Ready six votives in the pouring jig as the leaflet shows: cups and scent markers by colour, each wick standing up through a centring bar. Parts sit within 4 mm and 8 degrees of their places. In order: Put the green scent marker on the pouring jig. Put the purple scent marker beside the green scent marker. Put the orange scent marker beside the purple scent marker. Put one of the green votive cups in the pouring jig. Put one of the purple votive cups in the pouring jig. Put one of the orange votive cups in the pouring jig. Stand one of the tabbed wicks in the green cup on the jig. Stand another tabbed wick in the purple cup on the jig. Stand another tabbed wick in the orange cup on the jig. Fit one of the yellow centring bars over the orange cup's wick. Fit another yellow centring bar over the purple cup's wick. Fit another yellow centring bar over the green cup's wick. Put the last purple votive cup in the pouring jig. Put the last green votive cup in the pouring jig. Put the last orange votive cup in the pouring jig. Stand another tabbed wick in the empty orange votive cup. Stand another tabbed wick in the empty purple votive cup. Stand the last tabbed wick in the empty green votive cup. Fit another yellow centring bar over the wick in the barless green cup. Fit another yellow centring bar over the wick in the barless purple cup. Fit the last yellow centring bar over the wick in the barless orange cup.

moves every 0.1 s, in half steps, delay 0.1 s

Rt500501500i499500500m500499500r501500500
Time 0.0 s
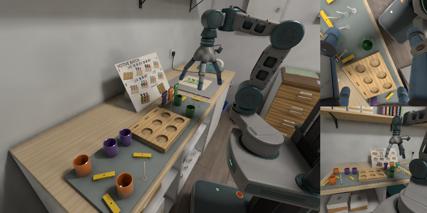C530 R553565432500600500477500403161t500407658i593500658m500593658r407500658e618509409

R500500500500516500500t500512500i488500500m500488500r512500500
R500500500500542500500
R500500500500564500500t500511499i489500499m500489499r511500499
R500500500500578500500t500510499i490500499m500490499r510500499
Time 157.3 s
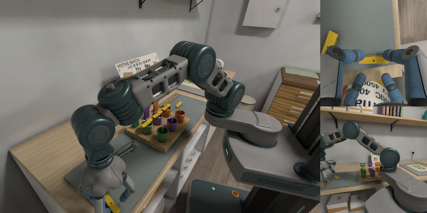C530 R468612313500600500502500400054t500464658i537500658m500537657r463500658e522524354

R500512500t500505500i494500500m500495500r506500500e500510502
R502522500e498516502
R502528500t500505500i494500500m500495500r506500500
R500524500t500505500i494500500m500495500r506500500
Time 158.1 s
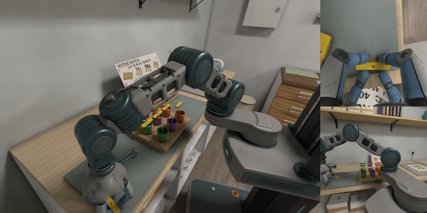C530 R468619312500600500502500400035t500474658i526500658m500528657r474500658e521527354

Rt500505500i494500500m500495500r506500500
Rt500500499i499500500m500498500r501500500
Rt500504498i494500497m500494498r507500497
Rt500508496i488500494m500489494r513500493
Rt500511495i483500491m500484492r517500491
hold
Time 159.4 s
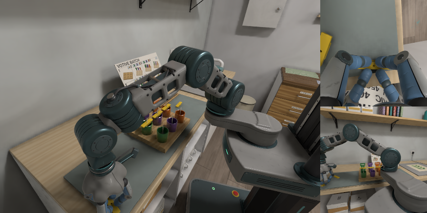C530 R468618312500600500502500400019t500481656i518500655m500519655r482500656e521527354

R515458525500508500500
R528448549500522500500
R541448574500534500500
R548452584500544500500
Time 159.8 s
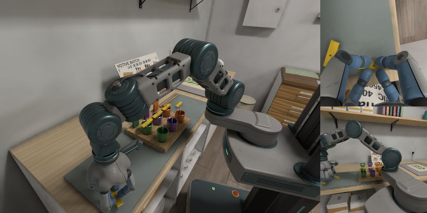C530 R471611317500600500495500400019t500481655i518500656m500519655r482500656e525521359

R552456588500552498500
R552458588500556498500
R550458590502560498500
R552456590502564498500
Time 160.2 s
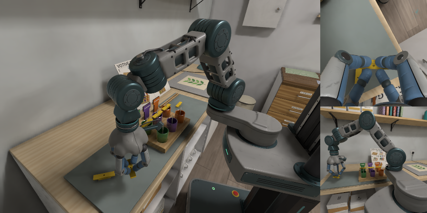C530 R482602335499600499461499408019t500481655i518500656m500519655r482500656e537509374

R552456588500566498500
R552458588500564498500
R552460590500562498500
R552462590500558498500
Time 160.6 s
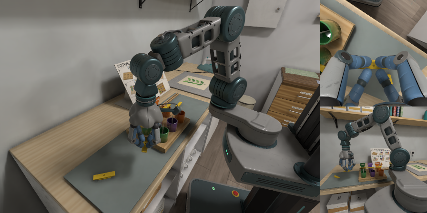C530 R492593354499600500424499435019t500481655i518500656m500519655r482500656e551501388

R552468590500552498500
R550480588500544498500
R543494574502534498500
R530510551502522498500
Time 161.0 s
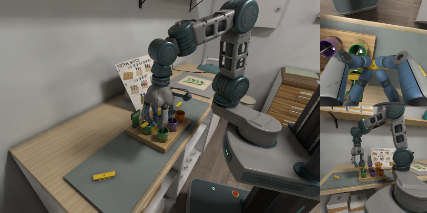C530 R503586373499600499405499468019t500481655i518500656m500519655r482500656e565496401

R515514527500512498500
R506508510
hold
R500500500
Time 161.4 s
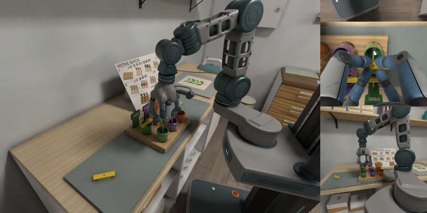C530 R507588380500600500402500479019t500481655i518500656m500519655r482500656e570496404

hold
R500502500
R500512500502498500500
R498526500502494498500
R498534500
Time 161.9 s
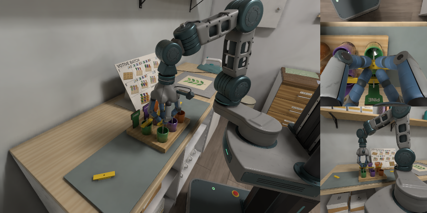C530 R508589380500600500402500479019t500481655i518500656m500519655r482500656e569496404

R500534502
R502530500
R500528500
R500524500
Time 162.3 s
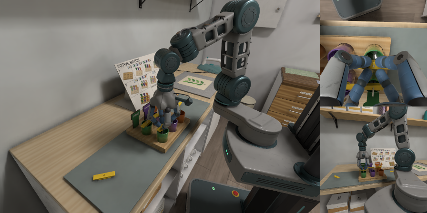C530 R507596380501600501403501476019t500481655i518500656m500519655r482500656e566497402

R500518500
hold
hold
R500500500
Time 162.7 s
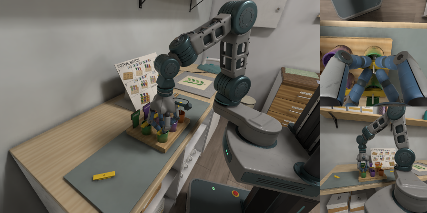C530 R507600380501600501403501476019t500481655i517500656m500519655r483500656e564497402

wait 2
Rt500504498i492500495m500493496r508500495
R500502500t500495501i503500499m500503499r498500499
Rt500486502i515500501m500513501r485500501
R500498500t500483502i519500502m500517502r481500502
R500482500t500487502m500515503
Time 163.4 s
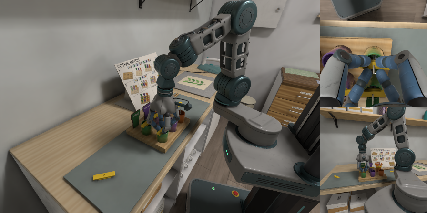C530 R507600380501600501403501476022t500479655i518500655m500520655r482500655e564497402

R498464498
R485448487500504502500
R465442470500510500500
R444464451500518500500e457514476
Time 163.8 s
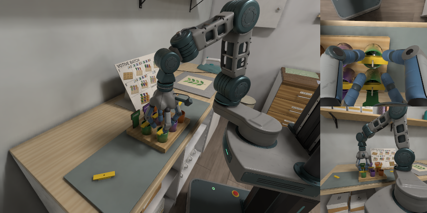C530 R506594379500600501403500477054t500464658i536500657m500536658r464500657e566496402

R427494439500524500500
R423518434500530500500
R421528432500532500500
R425534435500534502500
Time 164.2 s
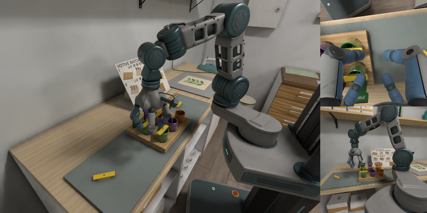C530 R493590368501600500400501494054t500463658i537500657m500536658r463500657e554500395

R429536439500536502500
R429540439500538502500
R429540439500536502500
R427540439500534502500
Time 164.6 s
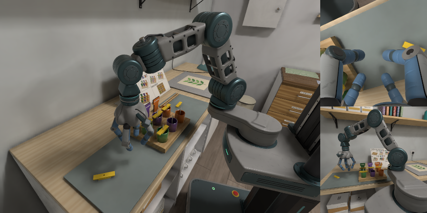C530 R477597354501600501402501519054t500463658i537500657m500536658r463500657e537507383

R427540439500534502500
R429542439500530504500
R436542445500524504500
R456538462498516502500
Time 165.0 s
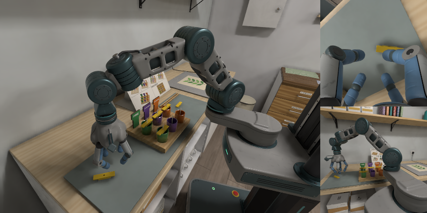C530 R462606342501600501409501542054t500463658i537500657m500536658r463500657e523517371

R475532479498510502500
R488520491
hold
hold
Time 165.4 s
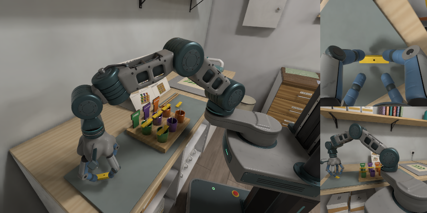C530 R456612336501600500413501550054t500463658i537500657m500536658r463500657e517523366

hold
R500510500t500506500i496500500m500495500r505500500
R500522500
R502528500t500506500i496500500m500494500r505500500
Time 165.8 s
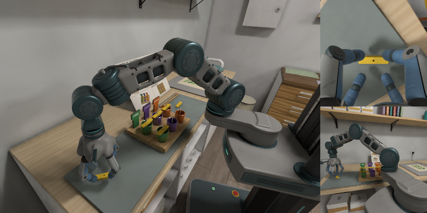C530 R456613336500600500413500549053t500464658i536500657m500536658r464500657e517524365

R502524500t500506500i496500500m500495500r505500500
R500516500t500506500i496500500m500495500r505500500
R500510500t500506500i496500500m500495500r505500500
R500504500t500506500i496500500m500495500r505500500
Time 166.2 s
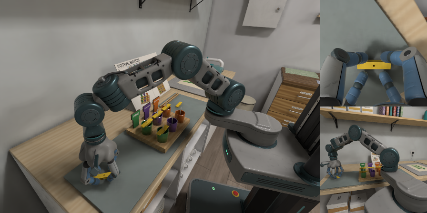C530 R456618336500600500413500549038t500473658i531500657m500529658r470500657e516525365

Rt500506500i496500500m500495500r505500500
Rt500506500i496500501m500495500r505500500
Rt500501500i496500501m500494500r499500500
Rt500500499i496500500m500499500r499500500
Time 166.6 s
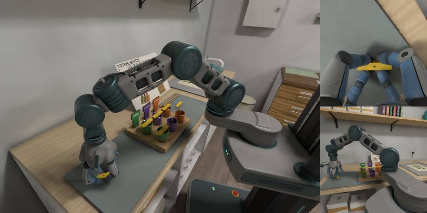C530 R456618336500600500413500549027t500478658i527500657m500524658r475500658e516526365

Ri494500500
Rt500506498i496500498m500495498r505500498
Rt500509497i492500496m500488495r511500496
Rt500512495i487500493m500483492r517500493
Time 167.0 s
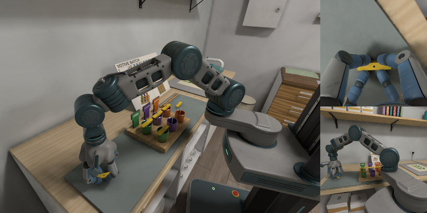C530 R456618336500600500413500549025t500479658i523500658m500523658r475500658e516526365

Rt500510496r515500494
Rt500505498i496500499m500492497r506500498
Rt500504499i496500499r505500498
Rt500505498i495500498m500493497r506500497
Ri494500497m500492496r507500497
Rt500506497i492500496m500491495r508500496
Rt500507497i491500496m500489495r510500496
Rt500508496i490500495m500488494r511500495
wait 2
R504486504
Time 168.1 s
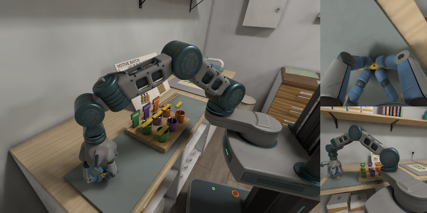C530 R456618336500600500413500549015t500483656i519500656m500518656r480500656e516525365

R512468511e515484515
R529450529500494500500e533466534
R548444548500488500500
R563446563500482500500
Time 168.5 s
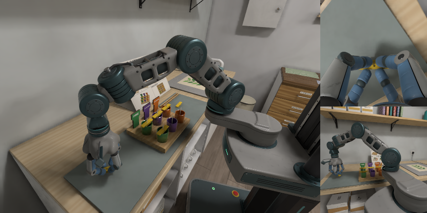C530 R460611340500600500412500547015t500483656i519500656m500518656r480500656e519522368

R569450569500478500500
R571452571500476498500
R573452571500474498500
R573452569500472498500
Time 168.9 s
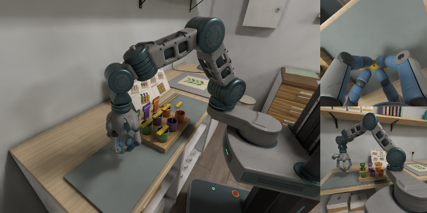C530 R474600354499600500405499532015t500483656i519500656m500518656r480500656e533510381

R573452571502470498500
R573454571502470498500
R573458571500470498500
R575466573500470498500
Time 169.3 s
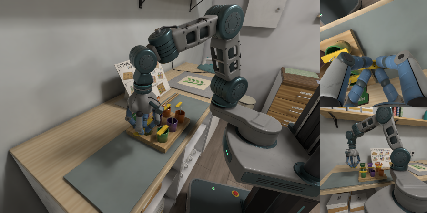C530 R489591369499600500401499512015t500483656i519500656m500518656r480500656e550501393

R577478576500470498500
R579488578500472498500
R579492578500476498500
R575494575502480498500
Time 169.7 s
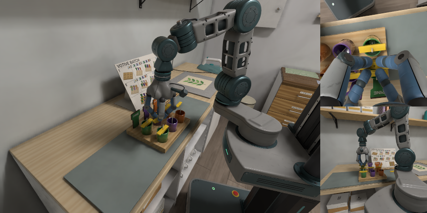C530 R505586384499600499400499491015t500483656i519500656m500518656r480500656e568496404

R569498567502482498500
R552508550500488498500
R533518532500492498500
R513514515
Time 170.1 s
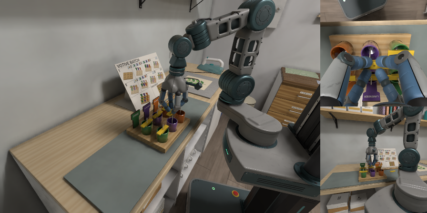C530 R518587397499600500402499480015t500483656i519500656m500518656r480500656e583495411

hold
R500500500
hold
hold
R500514502500504498500
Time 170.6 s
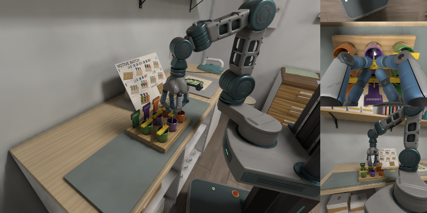C530 R519588398500600500402500479015t500483656i519500656m500518656r480500656e584495411

R500526504500508498500
R500534502
R500532500
R500532500
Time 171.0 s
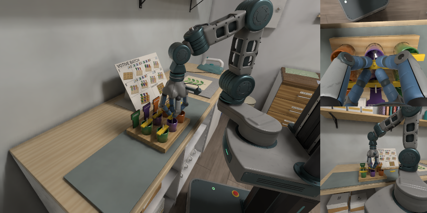C530 R519594398501600500402501482015t500483656i519500656m500518656r480500656e582495411

R500528500
R500524500
R500516500
R500508500
